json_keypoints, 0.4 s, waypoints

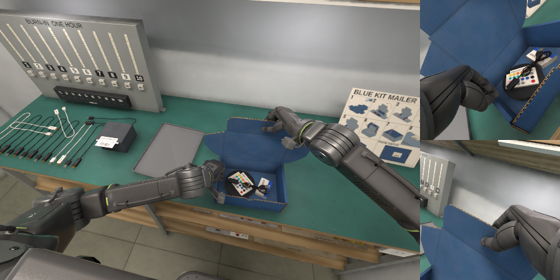R 546 -61 1074, 27 52 -81, 88 21 43, 0, tips 13 30 105, 15 42 105, 4 43 104, -11 39 103, -24 41 92. L 443 52 891, 12 -10 -99, -96 26 -14, 0, tips 12 -41 100, 20 -41 105, 3 -40 103, -11 -42 102, -23 -44 92. Base. Head 12 50. Camera 128 16 1477, 63 13 -77, 21 -98 0
{"right": {"points": [513.3, -123.0, 1171.4, 537.2, -63.1, 1069.7, 554.8, -58.9, 1078.3], "thumb": [13.3, 30.2, 104.8], "index": [14.8, 42.2, 105.2], "middle": [3.7, 42.7, 103.6], "ring": [-10.9, 39.4, 102.6], "little": [-23.5, 41.0, 92.3]}, "left": {"points": [429.1, 64.8, 1009.8, 433.7, 54.8, 889.8, 452.8, 49.6, 892.7], "thumb": [12.0, -41.0, 100.0], "index": [20.0, -40.7, 104.9], "middle": [3.0, -39.8, 102.8], "ring": [-10.9, -42.0, 102.4], "little": [-23.1, -44.0, 91.7]}, "base": [0.0, 0.0, 0.000], "head": [0.208, 0.873]}

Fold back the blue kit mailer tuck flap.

{"right": {"points": [514.3, -123.6, 1171.1, 538.6, -63.6, 1069.5, 556.1, -59.4, 1078.2], "thumb": [19.4, 73.2, 76.0], "index": [14.6, 16.3, 90.8], "middle": [4.4, 34.7, 99.3], "ring": [-10.8, 37.6, 102.4], "little": [-23.2, 39.4, 92.1]}, "left": {"points": [429.7, 65.1, 1007.1, 434.1, 55.4, 887.2, 453.2, 50.2, 890.0], "thumb": [10.7, -37.8, 100.9], "index": [19.7, -41.2, 105.1], "middle": [2.3, -42.7, 105.4], "little": [-23.3, -44.3, 91.7]}, "base": [0.0, -0.1, 0.000]}
